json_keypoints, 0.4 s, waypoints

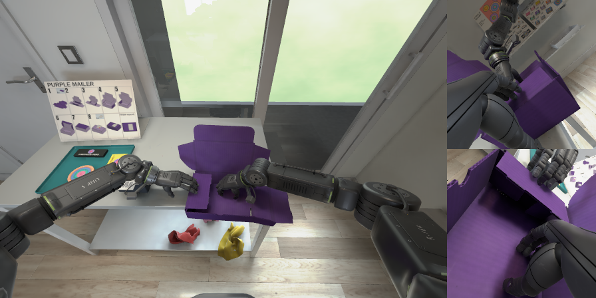R 474 -18 815, 0 0 -100, 32 95 0, 42, tips 12 11 105, 18 64 105, 4 67 105, -10 66 102, -24 68 92. L 451 144 869, -1 -38 -92, 3 92 -38, 81, tips 13 11 103, 18 -87 104, 3 -85 108, -10 -90 102, -23 -88 86. Base. Head 0 45. Camera 131 1 1416, 71 0 -71, 0 -100 0
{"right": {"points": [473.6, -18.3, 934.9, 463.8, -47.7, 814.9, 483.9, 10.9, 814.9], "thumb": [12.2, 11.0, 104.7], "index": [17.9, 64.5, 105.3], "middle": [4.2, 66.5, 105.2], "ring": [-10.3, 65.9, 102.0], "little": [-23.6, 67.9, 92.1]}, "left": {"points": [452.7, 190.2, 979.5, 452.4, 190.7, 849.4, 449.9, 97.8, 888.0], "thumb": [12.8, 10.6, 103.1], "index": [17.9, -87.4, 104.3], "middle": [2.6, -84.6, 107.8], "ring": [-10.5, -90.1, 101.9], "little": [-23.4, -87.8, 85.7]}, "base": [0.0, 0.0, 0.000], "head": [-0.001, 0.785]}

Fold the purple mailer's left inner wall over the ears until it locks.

{"right": {"points": [473.6, -20.2, 922.3, 465.1, -44.1, 802.7, 480.3, 0.3, 802.0], "thumb": [13.2, 15.4, 104.7], "index": [17.5, 61.9, 105.2], "middle": [4.2, 63.6, 106.2], "ring": [-10.4, 65.4, 102.4]}, "left": {"points": [454.7, 203.7, 982.2, 454.6, 212.3, 852.4, 451.9, 117.2, 885.1], "thumb": [12.7, 10.2, 102.8], "index": [17.9, -88.3, 104.5], "middle": [4.0, -79.2, 108.2], "little": [-23.7, -87.6, 86.1]}, "head": [-0.001, 0.784]}
